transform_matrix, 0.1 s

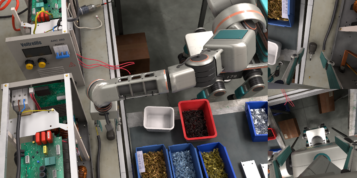R 367 21 440, -7 0 -100, 0 -100 0, 144. L 720 550 79, -1 0 -100, 100 -6 -1, 59. Camera 649 1131 1223, -4 -55 -84, -99 12 -4
right matrix: 0.998 -0.001 -0.070 0.367 -0.001 -1.000 -0.002 0.021 -0.070 0.002 -0.998 0.440; gripper: 0.144
left matrix: 0.062 0.998 -0.009 0.720 0.998 -0.062 0.002 0.550 0.001 -0.009 -1.000 0.079; gripper: 0.059

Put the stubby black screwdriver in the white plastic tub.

right matrix: 0.997 -0.001 -0.072 0.368 -0.001 -1.000 -0.002 0.021 -0.072 0.002 -0.997 0.440
left matrix: 0.061 0.998 -0.006 0.720 0.998 -0.061 0.003 0.550 0.002 -0.007 -1.000 0.079
